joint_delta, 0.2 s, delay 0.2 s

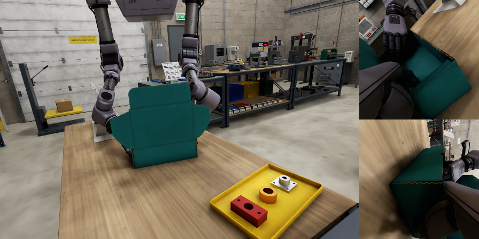R joints -14 -2 81 63 -47 -149, 353 -114 29, 70 9 -71, -10 99 2, 7, tips 14 43 123, 22 65 125, 5 65 124, -12 65 122, -32 65 110. L joints -5 -8 76 31 -68 -98, 323 102 18, 7 0 -100, -10 99 0, 58, tips 15 -9 125, 24 -83 125, 5 -81 125, -13 -76 121, -34 -76 109. Torso joints 696. Base. Camera 1075 19 378, -95 8 -30, 11 99 -7

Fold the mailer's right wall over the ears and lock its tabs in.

R511514486529475458539t501472502i502520500m500520501r498520500l496520500 L499494490481510500498t500499501i500503500m500500500r500500500l500500500 T499 B500500500
